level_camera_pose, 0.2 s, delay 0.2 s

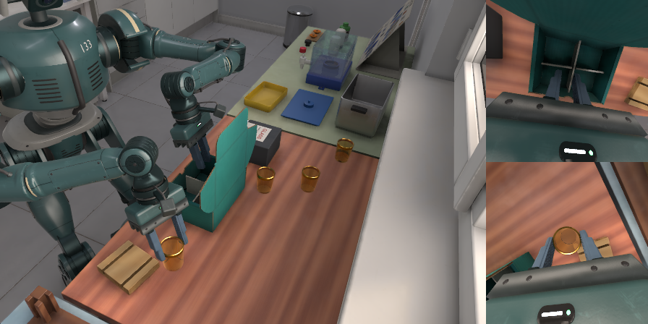R -115 633 487, 25 94 -23, -68 0 -73, 49. L -69 615 747, 29 95 -14, -45 1 -89, 22. Base. Camera 733, 3 63 77, 100 -5 0
R471658372525594477432500427049 L483654437529595486455501411022 B500500500

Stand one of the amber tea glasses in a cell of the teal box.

R467651386526594477432501427043 L499652454527594482448498414022
